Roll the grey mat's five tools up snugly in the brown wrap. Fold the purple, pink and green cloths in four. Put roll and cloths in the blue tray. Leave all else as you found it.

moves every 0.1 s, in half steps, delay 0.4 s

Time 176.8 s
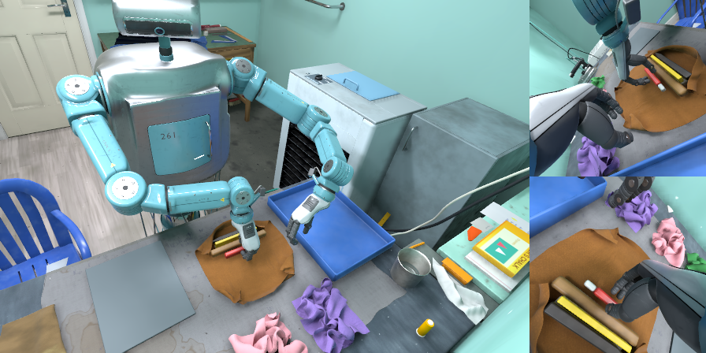C540 R502695399480592534546539420020t515530624i521564626m504564625e428635388 L543675398503600491575503567039t515480625i521426625m504425625e555628486

hold
hold
Rt501502500i500498500m500499500
R498506503t501506499i500496499m500498499
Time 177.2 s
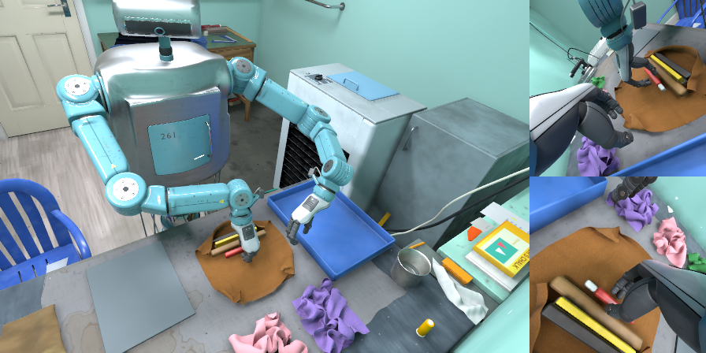C540 R502698399482593532546537419020t514529624i521564626m504564625e427636388 L543675398503600491575503567039t515480625i521426625m504425625e555628486

Rt502508499i500495499m500497499
R497506505t501506499i500497499
Rt502507499i500497500
Ri500498500m500499500
Rt502505499
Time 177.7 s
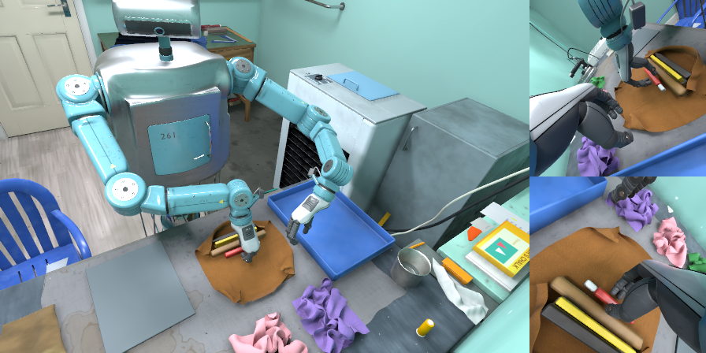C540 R502698399482593533546537420017t514530624i521561625m504563625e427636388 L543675398503600491575503567039t515480625i521426625m504425625e555628486

Rt502505499i500498499m500498500
Rt502507499i500498499
Ri500498499
Rm500499500
